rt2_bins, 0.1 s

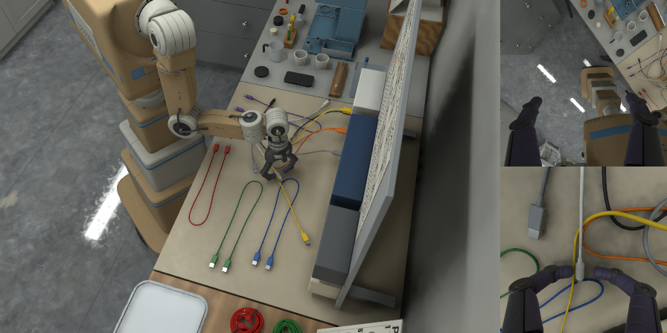R 200 -500 5, -1 -12 -99, 99 -10 0, 26, tips 0 -22 130, 0 21 130. L 359 198 556, 0 0 -100, 0 -100 0, 126, tips 0 75 146, 0 -74 147. Base. Camera -298 -1099 1177, 31 48 -82, 82 -57 -3

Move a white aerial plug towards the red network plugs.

0 127 128 125 128 128 128 217 128 133 128 128 124 128 127 128 128 128 128 128 0 128 128 128 128 128 128 128 128 128
